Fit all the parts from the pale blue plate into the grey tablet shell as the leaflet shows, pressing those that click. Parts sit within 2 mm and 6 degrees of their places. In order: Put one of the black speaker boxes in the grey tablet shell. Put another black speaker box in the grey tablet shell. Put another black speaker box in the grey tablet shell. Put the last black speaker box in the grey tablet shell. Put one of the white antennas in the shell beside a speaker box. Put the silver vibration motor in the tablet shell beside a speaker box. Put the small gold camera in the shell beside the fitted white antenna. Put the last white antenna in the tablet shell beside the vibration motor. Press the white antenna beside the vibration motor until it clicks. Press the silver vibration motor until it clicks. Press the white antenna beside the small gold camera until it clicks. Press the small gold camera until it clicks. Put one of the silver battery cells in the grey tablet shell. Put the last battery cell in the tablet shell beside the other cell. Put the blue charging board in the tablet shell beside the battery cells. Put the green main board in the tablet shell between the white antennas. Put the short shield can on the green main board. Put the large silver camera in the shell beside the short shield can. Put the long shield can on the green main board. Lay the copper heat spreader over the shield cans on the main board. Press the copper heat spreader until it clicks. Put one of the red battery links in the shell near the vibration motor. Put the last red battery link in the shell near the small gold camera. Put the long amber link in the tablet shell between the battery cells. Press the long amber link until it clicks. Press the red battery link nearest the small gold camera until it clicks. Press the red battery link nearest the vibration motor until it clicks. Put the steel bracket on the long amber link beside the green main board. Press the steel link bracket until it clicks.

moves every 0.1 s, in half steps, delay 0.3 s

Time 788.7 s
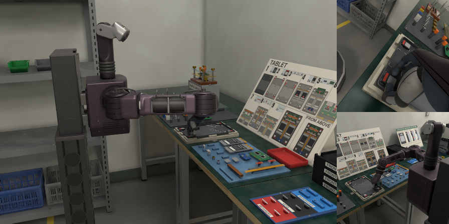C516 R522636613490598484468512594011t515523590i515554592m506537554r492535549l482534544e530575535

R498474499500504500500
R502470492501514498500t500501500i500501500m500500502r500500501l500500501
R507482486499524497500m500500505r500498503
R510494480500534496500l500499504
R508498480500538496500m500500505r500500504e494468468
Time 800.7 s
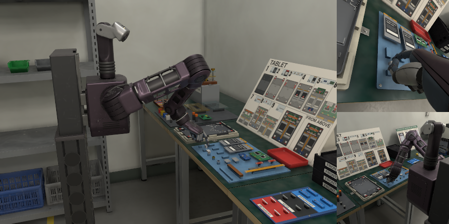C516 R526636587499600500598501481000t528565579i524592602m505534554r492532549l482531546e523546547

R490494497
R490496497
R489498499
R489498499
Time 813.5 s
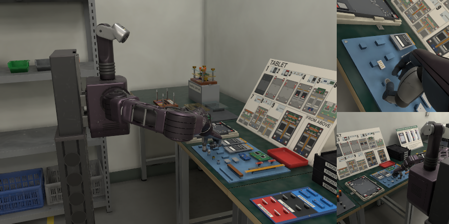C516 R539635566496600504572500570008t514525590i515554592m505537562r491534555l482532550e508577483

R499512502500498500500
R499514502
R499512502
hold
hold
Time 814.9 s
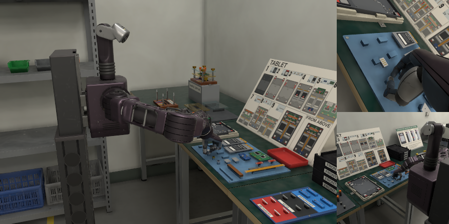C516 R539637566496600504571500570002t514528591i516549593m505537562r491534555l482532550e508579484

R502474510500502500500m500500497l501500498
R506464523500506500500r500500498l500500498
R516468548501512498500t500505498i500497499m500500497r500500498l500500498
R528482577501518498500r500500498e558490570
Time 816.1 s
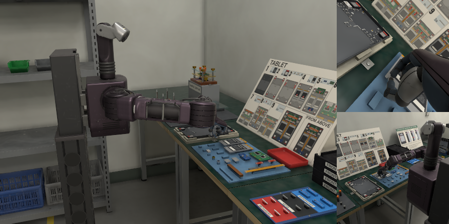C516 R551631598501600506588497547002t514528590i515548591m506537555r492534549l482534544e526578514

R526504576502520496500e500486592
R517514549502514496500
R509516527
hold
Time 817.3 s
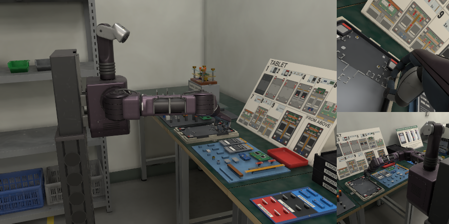C516 R561634623499600506596499526002t515528590i516548591m506538554r492535548l482535543e529579547

R497506501
R499508502
hold
hold
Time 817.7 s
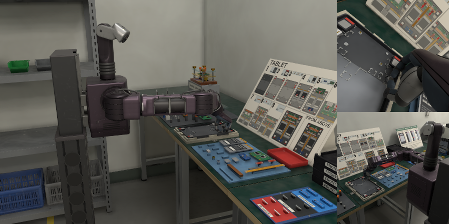C516 R560635623489599501596510528002t515528590i516548591m506538554r492535548l482535543e529579550

hold
Rt500503498i500497499
Rt500501500i500499500
Rt500499500i500501500
Rt500498500i500502500
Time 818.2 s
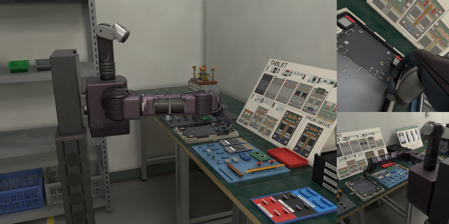C516 R560637623488599500595511528002t515528590i516548591m506538554r492535548l482535543e529580550

hold
Rt500499500i500503500
R496496498m500500501r500500501l500500501
R496482494t500501500i500503500
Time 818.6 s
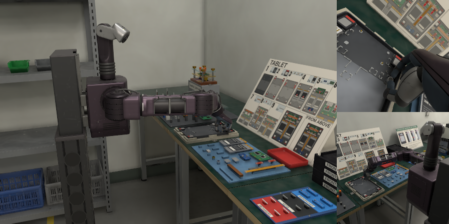C516 R560637623488599500595511528004t515527590i515549592m506538554r492535548l482535543e529580550

R493466483e504470479
R484470452501502498500m500499503r500499502l501499502
R477486418502502496500i499500500m500499504r500499504l500499502e504462417
R471498398502500496500m500500505r500499504e500470399
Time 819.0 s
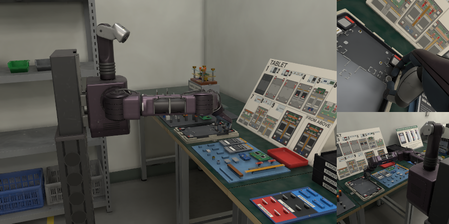C516 R560635622488599500595511528006t515527590i515552591m506538555r492535549l482535544e529579549

R469498390502500496500m500500504r500500504l501498503
R469498390502500496500m500500503r500500502l501499503
R469500390500502496500r500500502
R468500391500502496500
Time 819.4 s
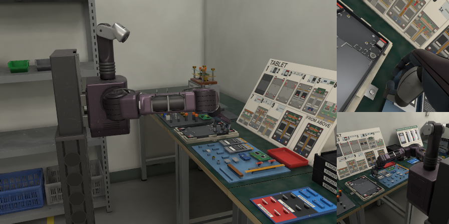C516 R556632606491600502596508527005t515527590i515552592m506537560r492534553l482534546e530572535

R468500391500500496500l500500501e459496391
R469500390502500496500
R469500390502502496500
R471500400502502496500
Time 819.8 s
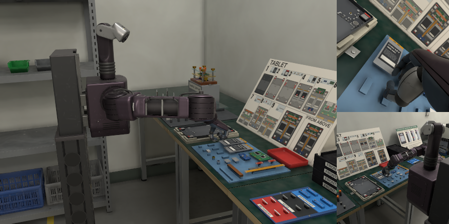C516 R551632586494600503596505526005t515527590i515553592m506537562r492534555l482533549e525572512

R474502410
R480512438499500497500
R489520465
R494516486
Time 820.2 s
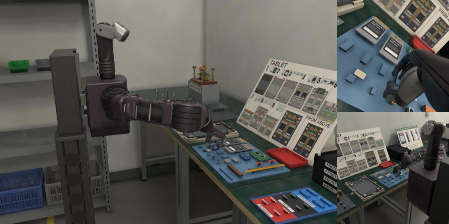C516 R544632562498600505597501526005t515527590i515553592m506537562r492534556l482532550e513573490

hold
hold
hold
R502506501
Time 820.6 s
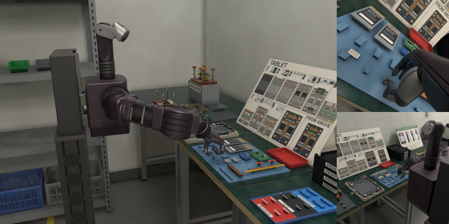C516 R542635555499600505597500526005t515527590i515553592m506537562r492534556l482532550e506575482

R502510501
R501514503
R498512504
hold
hold
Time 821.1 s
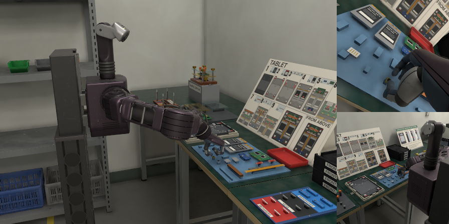C516 R542636555499600505597500526005t515527590i515553592m506537562r492534556l482532550e506576482

hold
Rt500504500i501495500
hold
Ri501495500
Rt499503500i500495500
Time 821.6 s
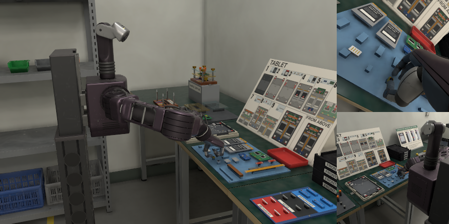C516 R542637555499600505597500526005t515527590i515552592m506537562r492534556l482532550e506577482

Rt500499500i500499499
Rt500502498i500497497m500500499r500500498l500501499
R500496500i501496497m500500497l501500498
R499484502t501504498r500500497l501500498
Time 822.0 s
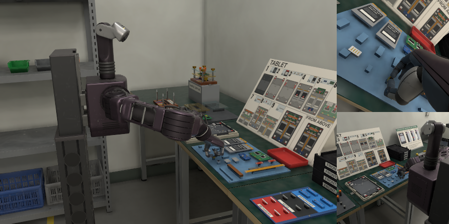C516 R542637555499600505597500526000t515530591i516548592m506537562r492534556l482532550e506577482

R499472511m500500497l500500498
R500466527m500500497r500500498l500500498
R503472555r500500498l500500498
R507484587m500500497r500500498
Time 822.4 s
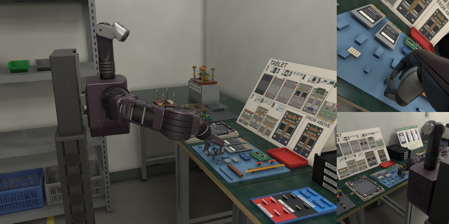C516 R542636555499600505597500526000t515529590i516547591m506537559r492534554l483533548e506576482

R510496608
R510500617r500501498l500501499e570482610
R507500618502500501500e559460622
R507498618e547456627
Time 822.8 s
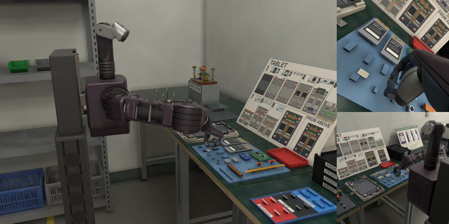C516 R543631568499600505597500526000t515530590i516547591m506537556r492534551l482533546e513574490

R508498616e534466623
R508498616i500496499m500501499r499501499l500501499e523472622
R508500616e513488619
R509498615e506504611
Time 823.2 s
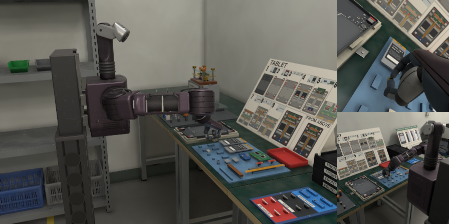C516 R545631591498600505597501526000t515530590i516547591m506537555r492535549l482534545e526568514

R506498615e499512607
R506498615e491512605
R507498618e483516608
R508498616e478534601
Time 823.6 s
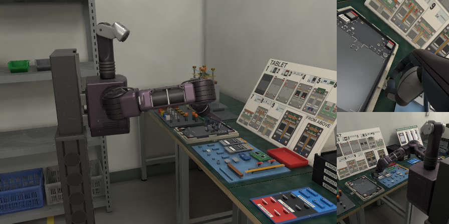C516 R547631612498600505597501526000t515530590i515547592m506538554r491536548l482535544e529565539

R508498612e472552598
R508500603
R505506581
R503516555
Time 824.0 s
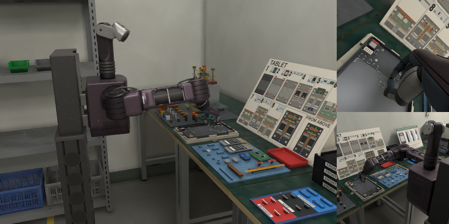C516 R549631639497600505597501526000t515530590i515547592m506538554r491536548l482535544e526569561

R502518526e485546521
R503510508
hold
hold
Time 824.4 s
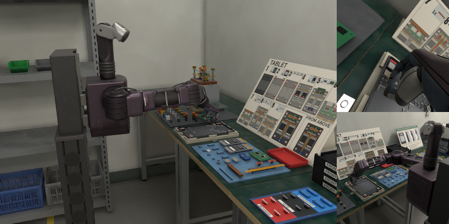C516 R550632653497600505597501526000t515530590i515547592m506538554r491536548l482535544e519577577

hold
R496504498505498496500
R496508498508498493500
R495510497508498493500e508522484
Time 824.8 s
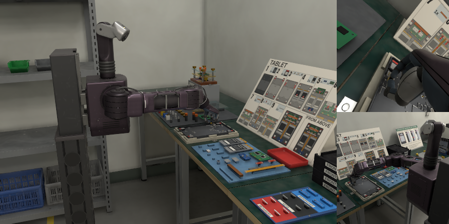C516 R550634654498600505597501526000t515530590i515547592m506538554r491536548l482535544e518581578

R494508499505498494500e505524487
hold
hold
hold
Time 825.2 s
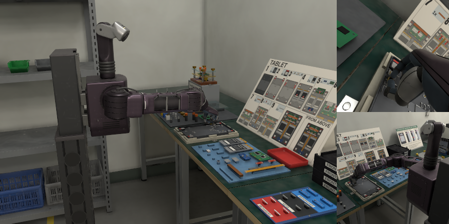C516 R550635654502599510596496527000t515530590i515547592m506538554r491536548l482535544e519583576

R497502501t500505498
R497504501501500498500
hold
R498502499
hold
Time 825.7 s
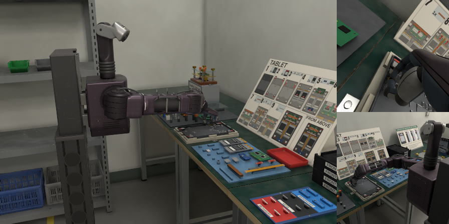C516 R550636654503599511596494527000t515530590i515547592m506538554r491536548l482535544e520585575

hold
Rt500502499i500498499
Rt500499500i500499500
Rt500498500i500502500
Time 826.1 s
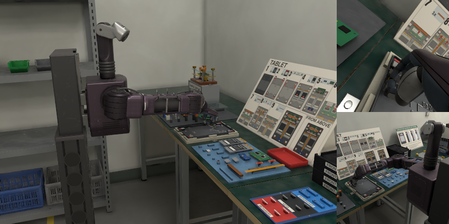C516 R550636654504599511596493527000t515530590i515547592m506538554r491536548l482535544e520585575

Rt500496500i499504500
Rt500498500
hold
hold
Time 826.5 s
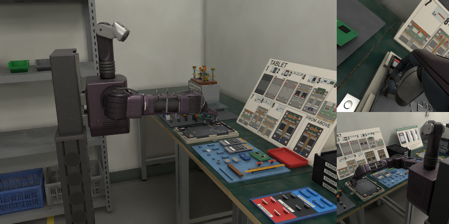C516 R550636654504599511596493527001t515529590i515547592m506538554r491536548l482535544e520585575

Ri499503501
R497492496500498500500
R497474492500494500500
R497468476498486499500i500502501m500500501r500500501l500500501
R492478453496476498500i500501500m500499504l500499503
R490494436496466498500i500500499m500499506r501498503
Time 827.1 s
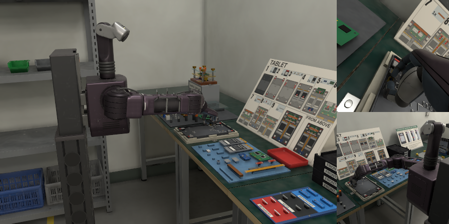C516 R549636654503599511596494528005t515527590i515551592m506538554r491536548l482535544e520585574

R489500429496460498500i500499499m500499506r500498503l501498504
R489500429497460496500r500500502l501499503e525488407
R488498431496460495500m499500503r500500502
R487498433495460497500r500500502l500500501
